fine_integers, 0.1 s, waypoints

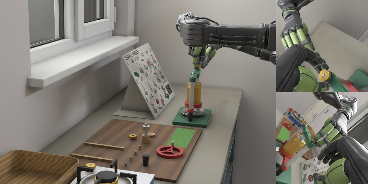R 553 -134 207, 11 59 -80, -15 80 58, 30, tips 15 25 124, 21 69 125, 4 70 125, -12 70 122, -28 72 109. L 521 -28 221, 2 -1 -100, -9 100 -1, 19, tips 15 -27 124, 24 -62 126, 6 -61 125, -10 -41 57, -22 -41 52. Base. Camera -394 1657 588, 57 -78 -25, -80 -60 2
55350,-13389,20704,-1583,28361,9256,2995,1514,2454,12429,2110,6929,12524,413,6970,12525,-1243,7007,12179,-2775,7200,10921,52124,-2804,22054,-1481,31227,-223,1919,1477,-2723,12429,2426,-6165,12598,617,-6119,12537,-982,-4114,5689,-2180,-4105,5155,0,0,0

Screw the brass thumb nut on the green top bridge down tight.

55357,-13369,20763,-1579,28413,9140,3037,1514,2467,12428,2115,6998,12504,437,6990,12504,-1244,7072,12171,-2756,7214,10914,52083,-2731,22063,2211,31320,-169,520,1569,-3921,12093,2280,-5199,12292,568,-5335,12167,-990,-4122,5675,-2143,-4098,5159,-16,3,4
